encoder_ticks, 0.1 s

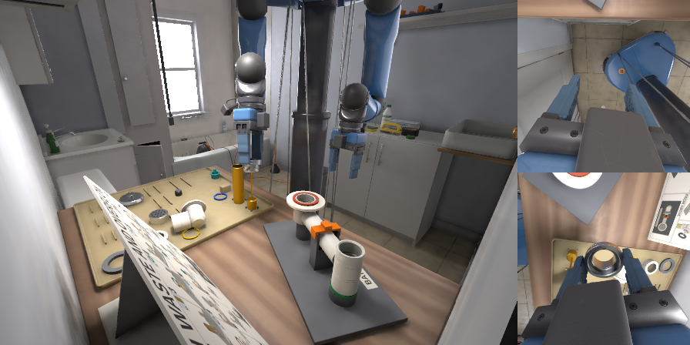R joints -18 9 114 -1 -107 -63, 498 -82 1052, 26 7 -96, 95 -18 24, 56. L joints -15 -22 130 0 -101 -25, 308 154 970, 11 -3 -99, -64 -77 -5, 70. Torso joints 816. Base. Camera 1064 120 1268, -88 -28 -39, -30 95 -1
1843,2148,3345,2042,826,1336,56,1875,1793,3530,2045,898,1766,70,816,0,0,2048

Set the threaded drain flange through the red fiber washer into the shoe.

1778,2219,3254,2045,823,1314,46,1876,1793,3530,2046,898,1765,70,816,0,0,2048
